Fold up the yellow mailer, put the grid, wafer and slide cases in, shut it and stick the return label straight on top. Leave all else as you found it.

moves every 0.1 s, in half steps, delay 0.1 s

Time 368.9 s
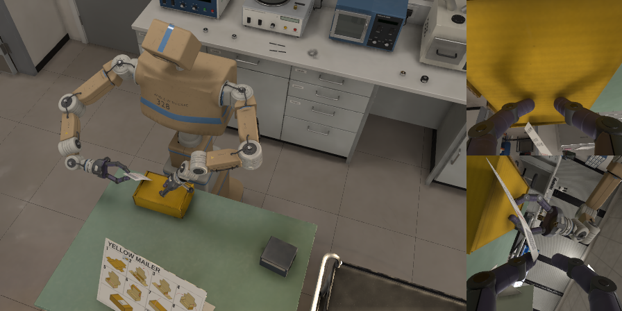C552 R387868505597504475512407534016t500483646i500516646e321842581 L425888501444581516468496406021t500519645i500481646e518820496

L503512502t500495499i500509498
L503502502t500491497i500515495
L503490502t500489496i500517494
Rt500501499 L504478505t500503501i500494502
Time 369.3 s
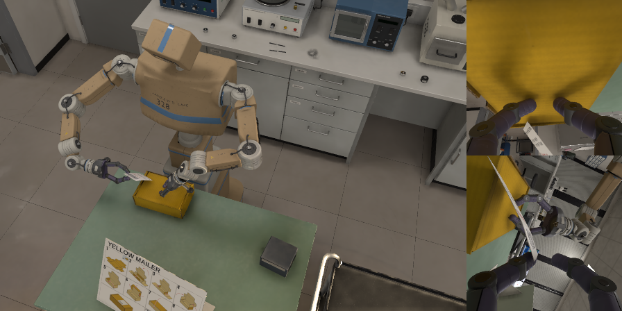C552 R387868505597504475512407534016t500483647i500516646e321843581 L425888500444581516468496405013t500517645i500487644e517820496

L504466505t500508503
L515464503
L528460497t500503501
L541460494
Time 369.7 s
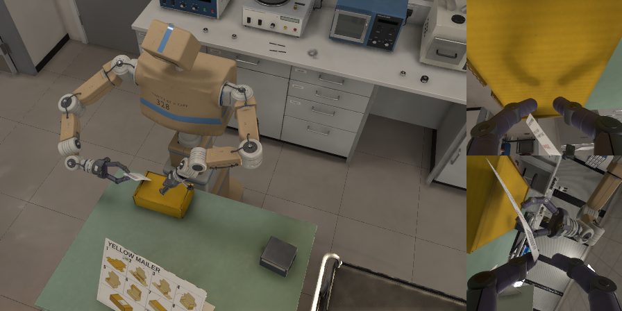C552 R387868505597504475512407534015t500484646i500516646e320842582 L427882501445582516468496406020t500519646i500482646e520816497

Rt500499500 L546462492
L534474496
hold
hold
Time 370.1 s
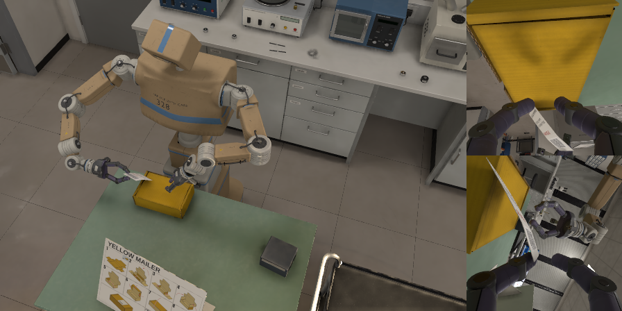C552 R388868505597504475512407534016t500483646i500516646e320842582 L434876499445582516468496405022t500520646i500481646e526813498

hold
hold
hold
hold
R503498502
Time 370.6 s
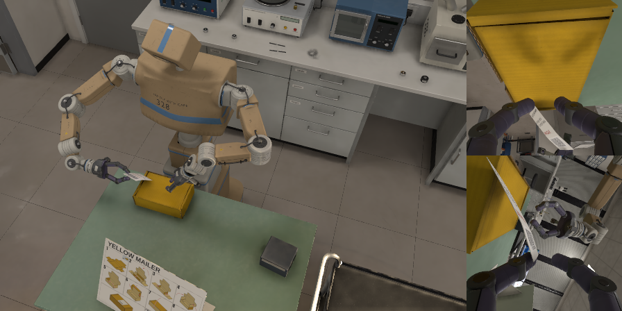C552 R387868505597504475512407534016t500483646i500516646e320842582 L434876499445582516467496406022t500520646i500481646e526813498

hold
hold
hold
R502488504 L482478509505508496500
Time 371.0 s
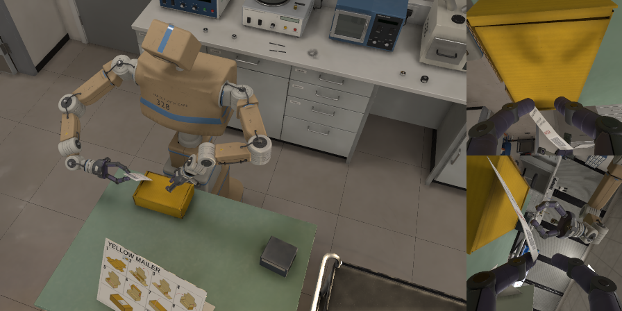C552 R388868505597504475512407534016t500483646i500516646e320843581 L434876499445582516467496406022t500520646i500481646e526813498

R502480504 L461456515509514494500
R499476502 L450444517510518492500
R497476501 L449446519512518493500
R493470500506500499500 L449446519511520495500
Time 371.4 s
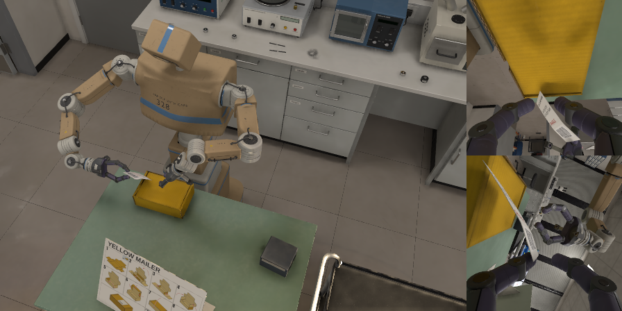C552 R387864505597504475512407534016t500483646i500516646e319841582 L425867502451583528457505410022t500520646i500481646e513806497

R488464497512502496500t500501500 L452446518511520495500
R480460494519504493500 L452446518511520495500
R477460492522504493500 L452448518511518495500
R474458492523504494500 L452450518512518493500
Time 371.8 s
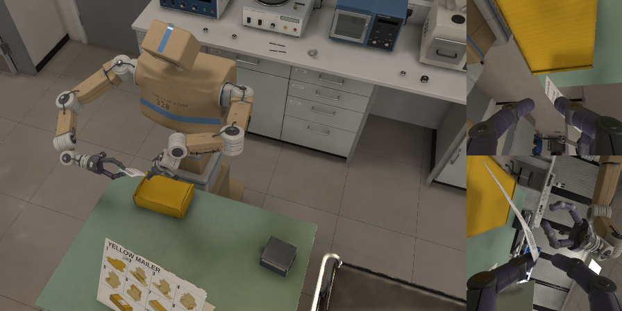C552 R383857503596503474509403522015t500484646i500516646e318839583 L414857506459582541445514418022t500520646i500481646e495797500

R474458492523504494500 L456452519511518495500
R476458493522504496500 L472468513
R480460491521504495500t500499500
R490472493514504497500
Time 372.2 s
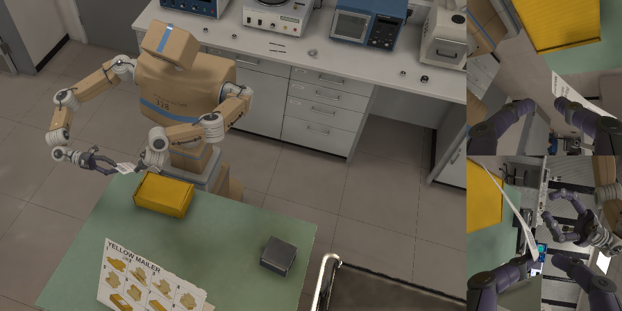C552 R378850502596503472506400508015t500484646i500516646e317836583 L408850508465581548439519423022t500520646i500481646e482792506

Rt500499501
R503496502501500498500 L505498503
R502498504
hold
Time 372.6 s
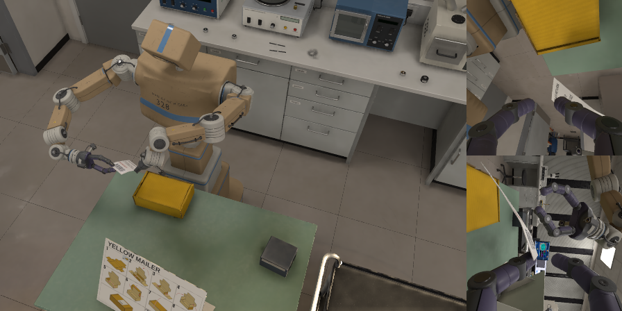C552 R377848501596503471504400503016t500483647i500516646e317835583 L408850508465581547439519423022t500520646i500481646e482792506

hold
Rt500500499
R506496502 L505498503
L507498504
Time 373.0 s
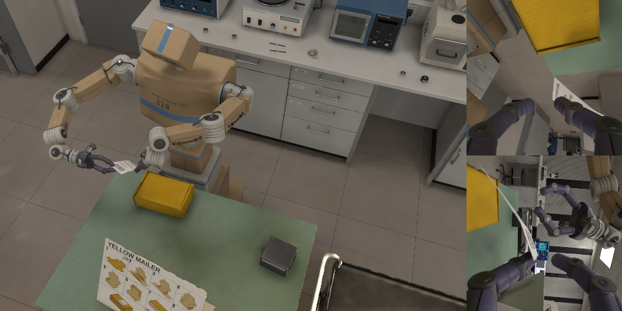C552 R377848501596503471504400503016t500483646i500516646e317835583 L408850508465581547439519423022t500520646i500481646e482792506

Rt500501500
hold
hold
hold
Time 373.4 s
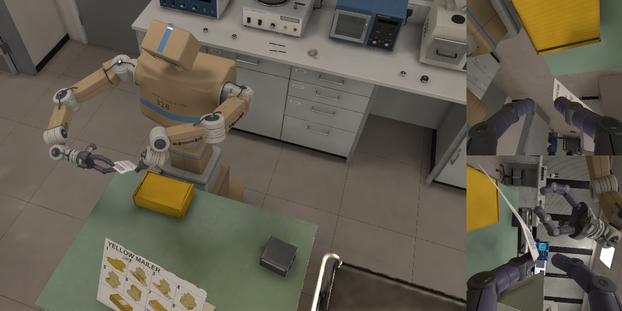C552 R377848501596503471504400503015t500484646i500516646e317835583 L408850508465581547439519423022t500520646i500481646e483792506

hold
hold
Rt500499500
B500500502
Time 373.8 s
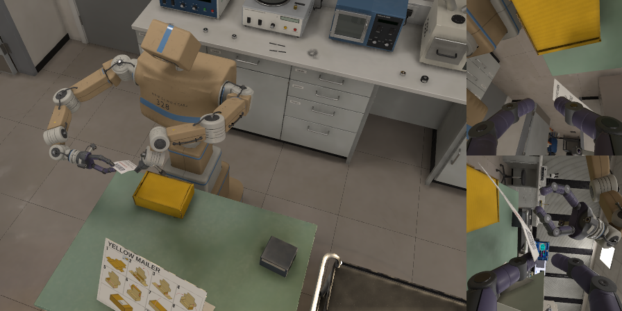C552 R377848501596503471504400503015t500484646i500516646e317835583 L408850508465581547439519423022t500520646i500481646e483792506

B499500504
B499500506
B498500509
B498500511
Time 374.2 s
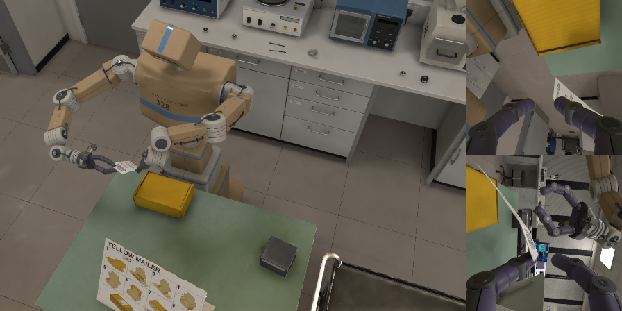C552 R379848500596503472504400504016t500483646i500516646e317835581 L410850508464581547440519422022t500520646i500481646e484792507

B498500513
B498500514
B497501516
B497501517
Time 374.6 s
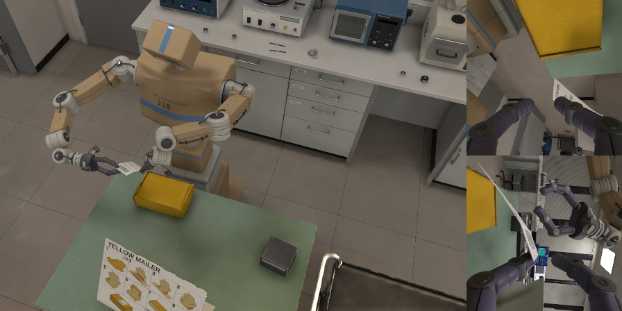C552 R383848498597503476504400504016t500483646i500516646e318835577 L414850508462581545444519420022t500520646i500481646e488792509

B497501517
Rt500501499 B497500518
R503498502 B496500518
B496500518
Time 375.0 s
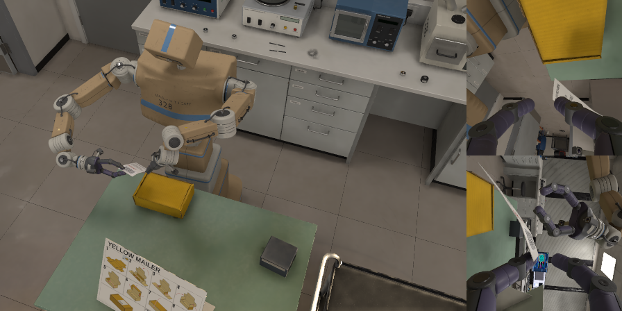C552 R389848496598503481504400504015t500484645i500516646e320835571 L419850507460581543448519417022t500520646i500481646e493792513

B497501517
B497501517
Rt500499501 B497501515
B498500514
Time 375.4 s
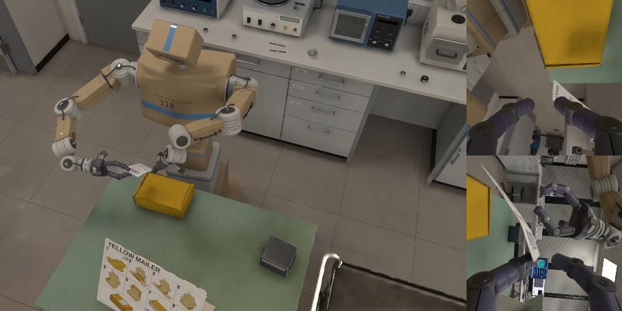C552 R395848495599503486504400504015t500484645i500516646e323835567 L425850507458581541452519414022t500520646i500481646e498792516

B498500513
B498500511
B498500509
B499500506
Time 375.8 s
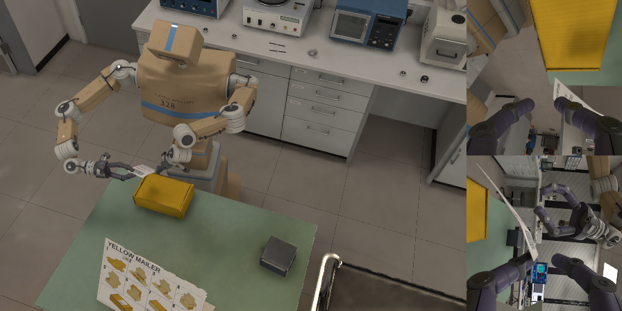C552 R398848494599503489503400504016t500483646i500516646e324835563 L428850507456581540455519413022t500520646i500481646e501792519

B499500504
hold
Rt500501500 B500500502
B500500504
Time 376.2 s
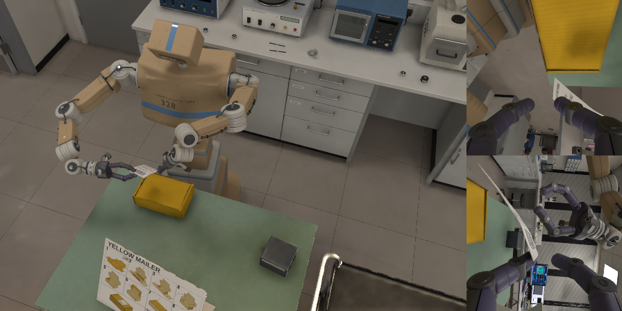C552 R399848494599503490503400504016t500483646i500516646e324835563 L428850507456581540455519413022t500520646i500481646e502792519

B499501506
B498501509
B498500511
B498500513
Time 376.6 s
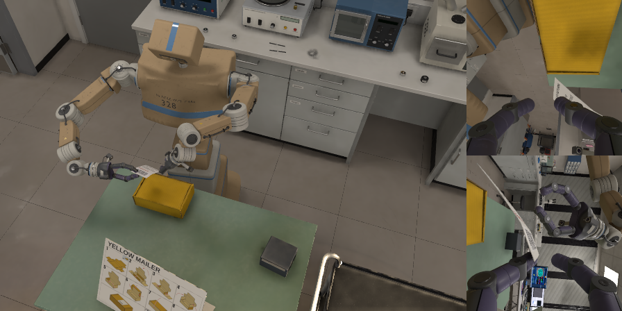C552 R402848493600503492503400504015t500484646i500516646e326835560 L431850507455581538458519411022t500520646i500481646e504792521

B497500515
Rt500499500 B497501517
B497501517
B497501517
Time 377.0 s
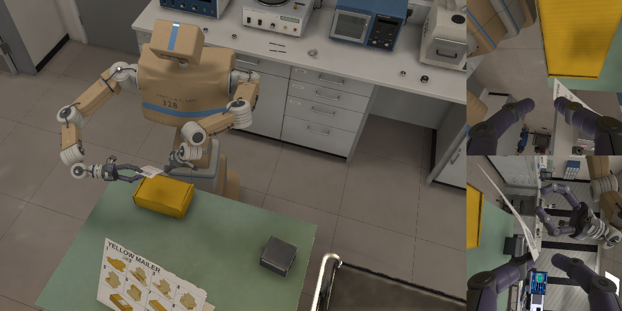C552 R408848492600503497503400504016t500483646i500516646e328835556 L436850508453581536462519410022t500520646i500481646e508792525

B496500518
B497500517
B497500516
B498501514
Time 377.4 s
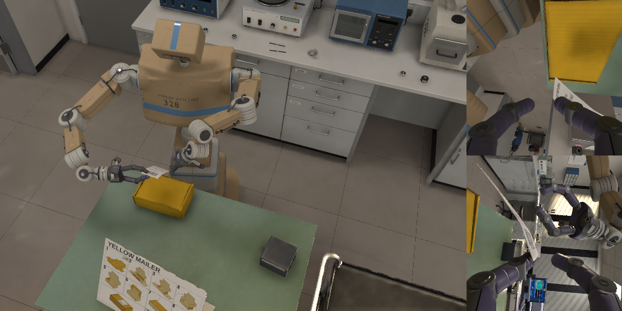C552 R413848492600503502503400505016t500483646i500516646e331835551 L441850509452581534466519408022t500520646i500481646e512792529

B498501512
B498500510
Rt500501500 B498500507
hold
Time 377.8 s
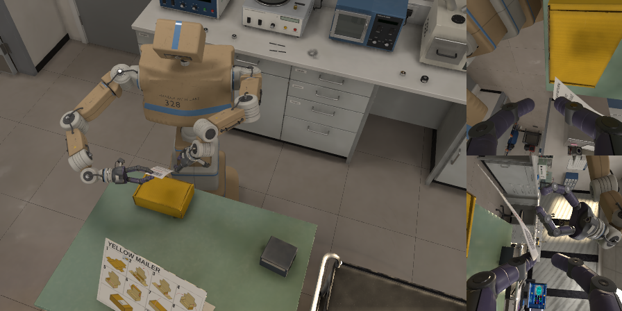C552 R417848491600503505503400505016t500483646i500516646e333835548 L444850509451581533469519407022t500520646i500481646e515792532

hold
hold
hold
R502502504 L502504504
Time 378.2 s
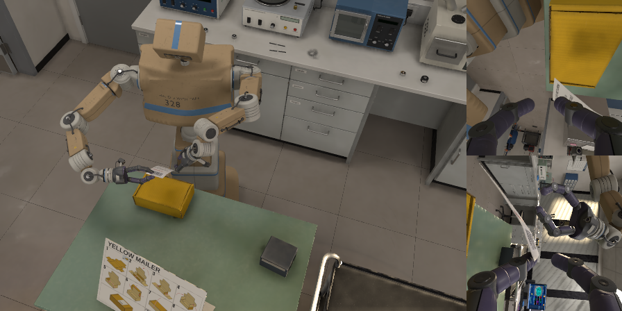C552 R417848491600503505503400505015t500484646i500516646e333835548 L444850509451581533469519407022t500520646i500481646e515792532

R502516504e509522494 L504516505e496518499
R502534504t500499500e511544491 L504534505e498534499
R503548502e511554491 L502548504e501546498
R503550502e510554492 L502552504e499548497
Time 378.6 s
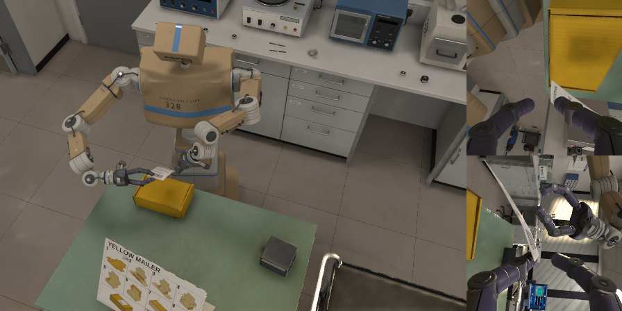C552 R417855491600503505503400505016t500483646i500516646e334843548 L444857509451581533469519407022t500520646i500481646e516798532

R502548504e510552492 L502550504e499548497
R502542504e510550492 L504544505e499546497
R502532504e507546493 L504534505e498540499
R502518504e506536492 L502520504e496528502
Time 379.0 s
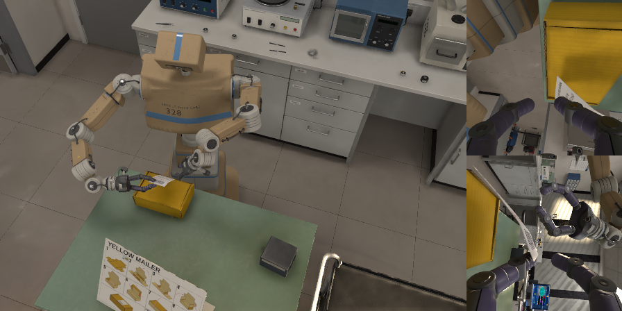C552 R417864491600503505503400505016t500483646i500516646e335851547 L444866509451581533469519407022t500520646i500481646e516805531

Re506516494 L502504504
hold
Rt500501499
hold
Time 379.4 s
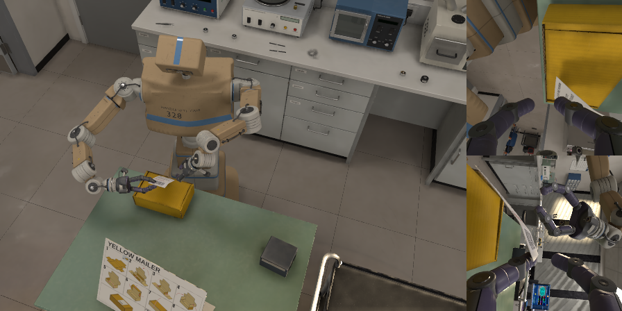C552 R417865492600503505503400505016t500483646i500516646e335856547 L444867509451581533469519407022t500520646i500481646e517808532

hold
hold
hold
Rt500499501
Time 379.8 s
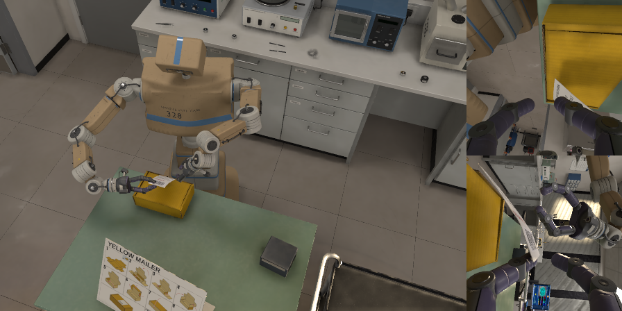C552 R417866491600503505503400505015t500484645i500516646e335856547 L444868509451581533469519407022t500520646i500481646e517808532

R502500504 L498502506
R502508504502500501500 L479518510
R503516502504500501500 L458532515
R502522501506500502500 L446540516
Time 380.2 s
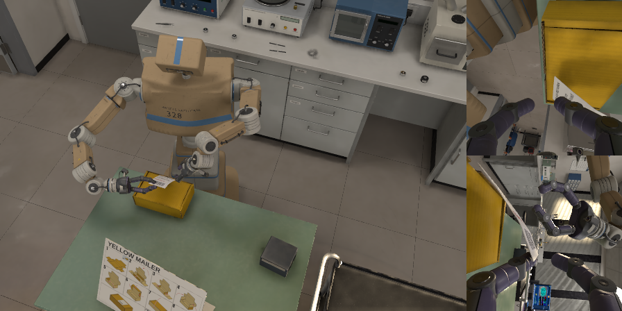C552 R417868491600503505503400503016t500483646i500516646e335857547 L440871511451581533469519407022t500520646i500481646e514811531

R502522501506500502500 L448538516500500500500
R503520502506500502500 L458538515
R503520502506498502500t500501500 L467540514
R502522504506498502500 L482536509
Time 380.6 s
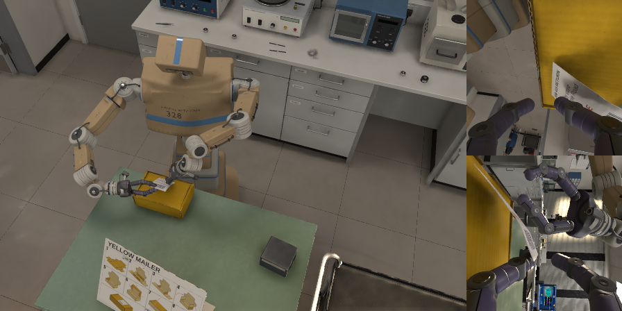C552 R417872491600504505504400499016t500483646i500516646e336857546 L431879513451581533468519407022t500520646i500481646e507815530

R502520504 L495532504
R503512507502500501500 L502526504
R504502508 L504522505
R505498511 L502520504
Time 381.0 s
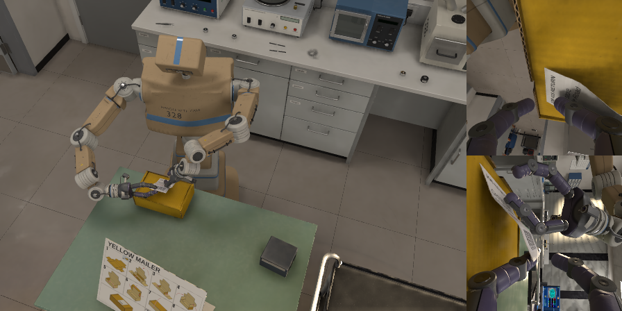C552 R417876491600504506504400497015t500484646i500516646e338858546 L429886514451581533469519407022t500520646i500481646e506820530

R505496511 L502518504
L502518504
L504522505
Rt500499500 Lt500503502
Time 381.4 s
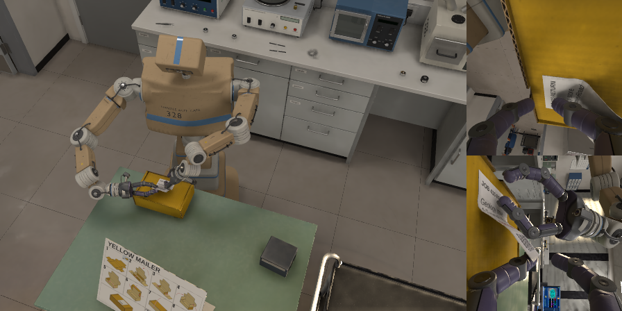C552 R417876492600504506504400497015t500484646i500516646e337858546 L428888513450580532468517407018t500516644i500481646e506822529

L506518509504500498500t500505503
Lt500507504
Lt500508504
Lt500509504
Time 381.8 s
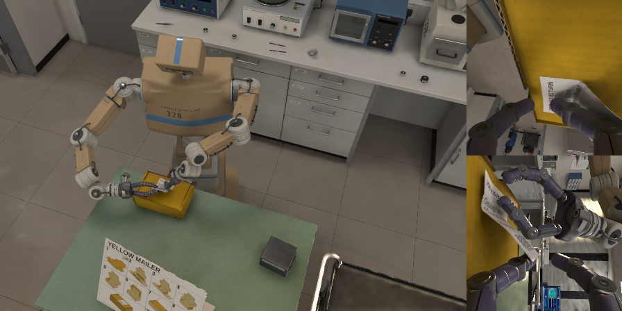C552 R417876492600504506504400497016t500483646i500516646e337858546 L428888513449580532468517407017t500515644i500481646e506822529

R501498498 Lt500510505
R500498493
R499498490 Lt500511505
R498496489t500502499 Lt500512505
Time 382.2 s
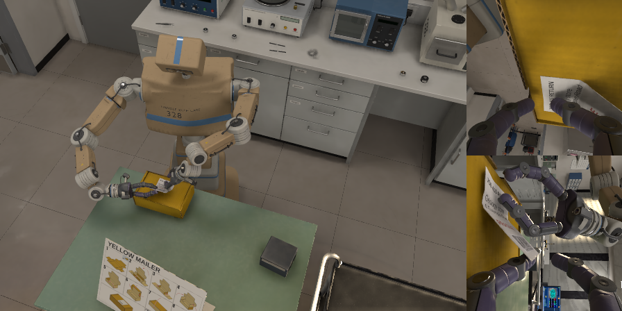C552 R417877491600504506504400497018t500481647i500516646e338857545 L429888513449580532468517407018t500516645i500481646e507822529

R498496489 Lt500513505
R498494489t500505498
R497494486t500507498 Lt500514505
R497494486t500508498 Lt500514505
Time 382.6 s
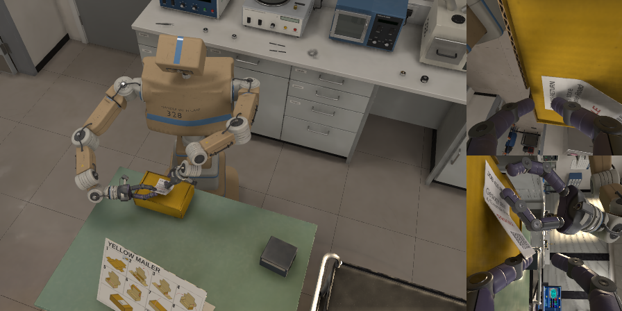C552 R416877489600504507505400496022t500477647i500516646e340855543 L429888513449580532468517407019t500517645i500481646e507822529

R496492485t500510497 Lt500515504
R497494486t500510497 Lt500514504
Rt500512496
Rt500513496 Lt500514504
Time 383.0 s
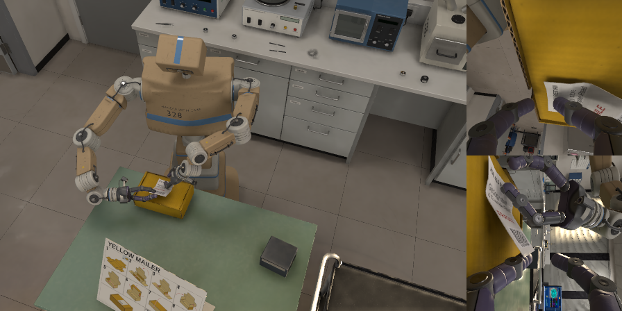C552 R416877487600504506504400497015t500485645i500516646e342854541 L429888513449580532468517407020t500518646i500481646e507822529

Rt500501500
Rt500496502 Lt500515504
Rt500495502
R486488507t500485501i500511500 L504514508t500528502i500488500
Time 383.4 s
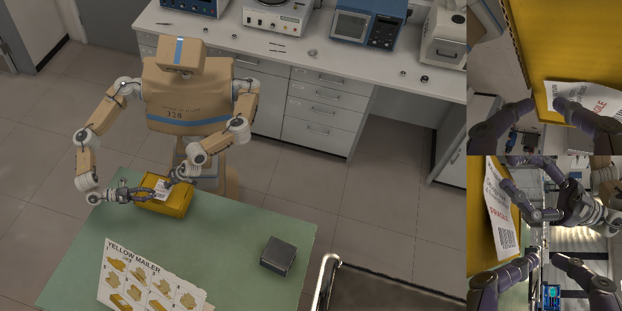C552 R415877486600504506504400497014t500485646i500516646e342853541 L429888513449580532468517407020t500518646i500481646e507822529

R456474511t500478500i500520500 L504502508t500538500i500482500
R432462519 L504488505t500540499
R422460530 L505478503t500533498
R421460543500500500500 L504472501501498498500
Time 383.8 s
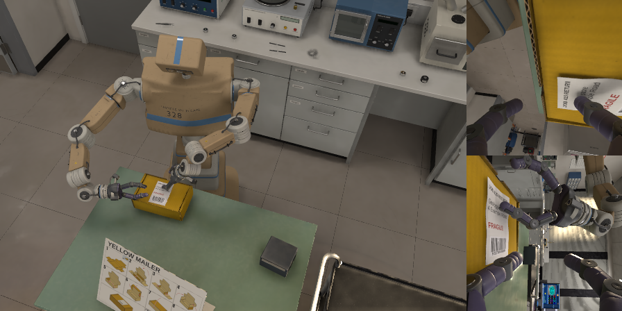C552 R403871489600504506505400497053t500464646i500534647e334849545 L429885513450580533469519407074t500555645i500465646e506820530

R423464554 L503466499t500493501
R419466563 L504470491494500501500t500480502
R419466566 L502484475488500504500t500479501
R438474552 L501494462483500508500t500487500
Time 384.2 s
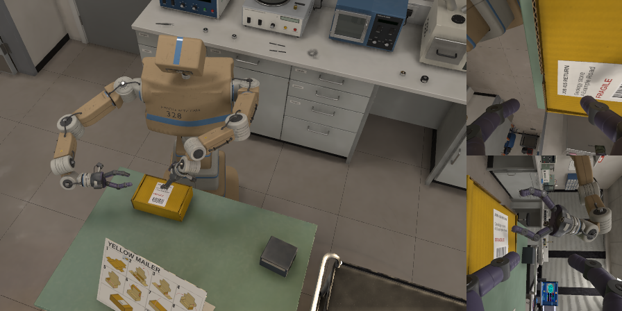C552 R385864501600505505505400497056t500463646i500536647e322845557 L429880510449581529469515406063t500543646i500463646e506817530

R474486528 L502498458481500507500
R498494511 L505500457479498505500
L502500458479498505500
L501500469485500504500
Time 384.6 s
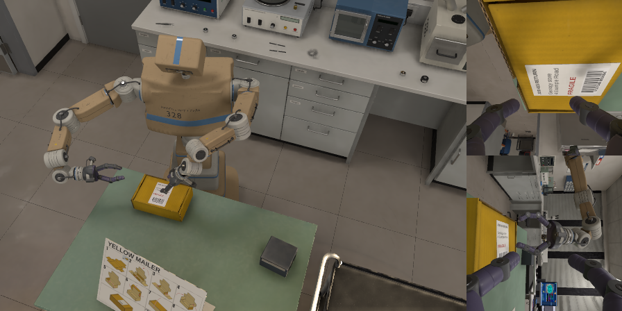C552 R381863504600504505505400497056t500463646i500536647e319843560 L429881501446582520469502405058t500538646i500463646e507817530

L502498487
L503496499496500502500
R504496505 L502498504
hold
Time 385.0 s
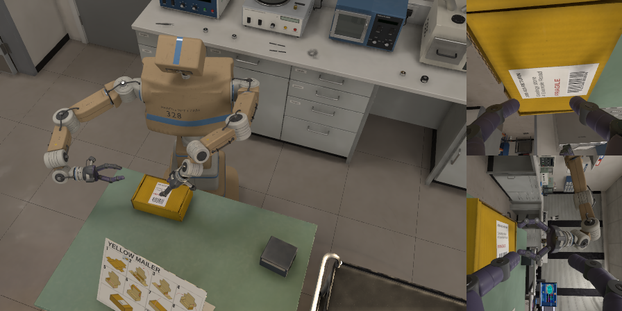C552 R381863504600504506505400497056t500463646i500536647e319842560 L428881498445582515468496405058t500538646i500463646e507817530

hold
hold
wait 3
L501512488500498500500
L498524477
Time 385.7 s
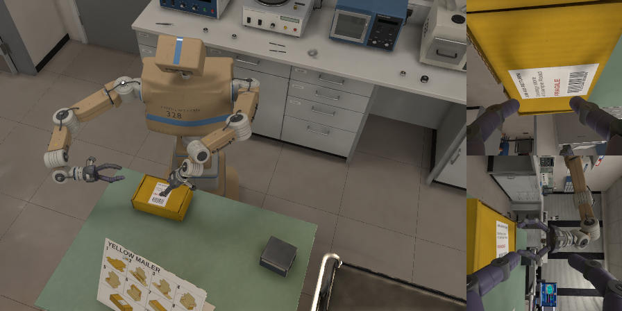C552 R382863504600504506505400497056t500463646i500536647e319842560 L428882497444582515469497405058t500538646i500463646e506818530

R505498503 L498530482
L500526493
L503522499
L503518502
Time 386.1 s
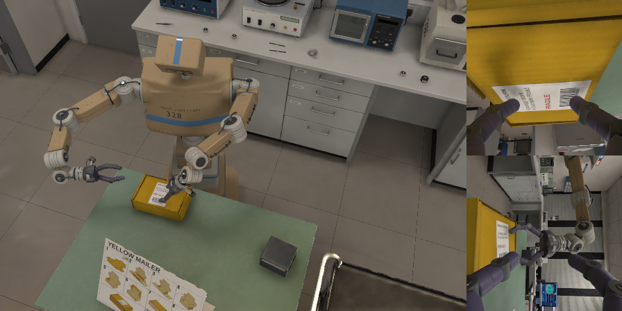C552 R382863504600504506505400497056t500463646i500536647e320843560 L427887494444582515469497405058t500538646i500463646e502821530

R504496505 L504516505
L503518507
Li500500501
L502516504
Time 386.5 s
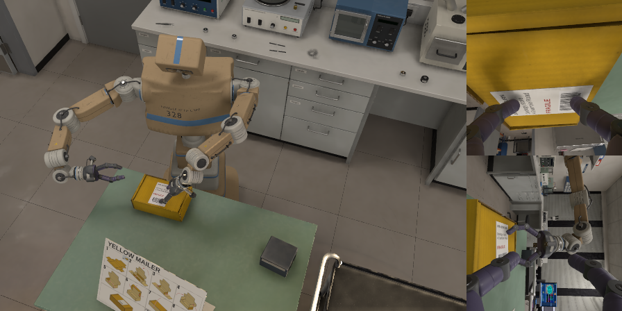C552 R382863504600504506505400497056t500463646i500536647e320843559 L428888494444581515469496405058t500539646i500464645e502822530

L502504504i500499502
L502490504t500499501
L499476504
L493468507
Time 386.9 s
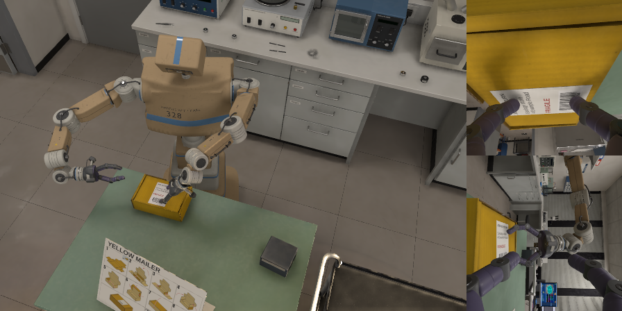C552 R382863503600504506505400497056t500463646i500536647e320843559 L427887494444582515469497405058t500538646i500463647e502821530

L478476514
L466490518
L462500518i500500499
L466506515
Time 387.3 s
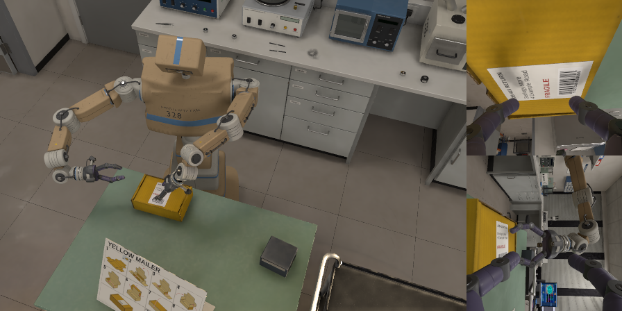C552 R382863504600504506505400497056t500463646i500536647e319843560 L422884496445582515469497405058t500537647i500463647e498820532

L481514511
L496520507
L504518505
L504516505
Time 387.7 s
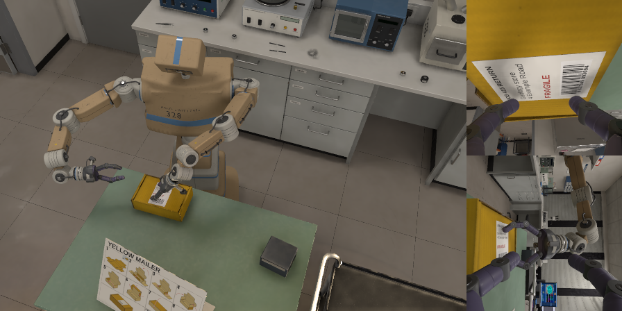C552 R382863504600504506505400497056t500463646i500536647e319843560 L418888497445582515469497405058t500537647i500463646e494822533

L504514505
L504518505
Lt500500499i500501501
L504516505
